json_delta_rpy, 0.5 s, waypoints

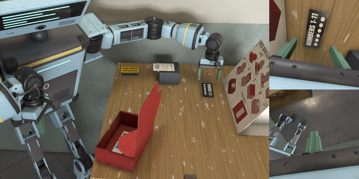R 343 -149 198, 2 -1 -100, 68 -74 2, 0. L 385 732 68, -1 0 -100, -73 -69 1, 86. Base. Camera 1158 -383 917, -64 51 -58, 63 77 -1

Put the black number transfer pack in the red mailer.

{"right": {"position": {"x": 0.3, "y": -0.1, "z": -0.5}, "rotation": {"roll": -0.2, "pitch": 0.3, "yaw": 0.2}, "grip": 0.02}, "left": {"position": {"x": 15.8, "y": -13.8, "z": -46.7}, "rotation": {"roll": 0.2, "pitch": 0.0, "yaw": -0.4}, "grip": 0.75}, "base": {"forward": 0.3, "left": 0.1, "turn_left": 0.0}}
